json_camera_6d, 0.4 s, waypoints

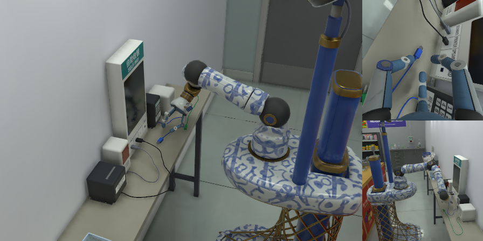R -65 27 1947, -56 82 -11, -83 -56 4, 40, tips 0 -28 147, 24 14 147, -24 14 146. Base. Camera 1977, 0 -82 -57
{"arm": {"position": [-0.065, 0.027, 1.947], "rotation": [0.027, -0.117, -0.993, -0.830, -0.556, 0.043], "gripper": 0.040, "thumb": [0.000, -0.028, 0.147], "index": [0.024, 0.014, 0.147], "middle": [-0.024, 0.014, 0.146]}, "base": [0.000, 0.000, 0.000]}

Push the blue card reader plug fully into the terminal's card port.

{"arm": {"position": [-0.072, 0.034, 1.954], "rotation": [0.141, -0.056, -0.988, -0.928, -0.354, -0.112], "gripper": 0.040, "thumb": [0.000, -0.028, 0.147], "index": [0.025, 0.014, 0.146], "middle": [-0.024, 0.014, 0.146]}, "base": [0.000, 0.000, 0.000]}
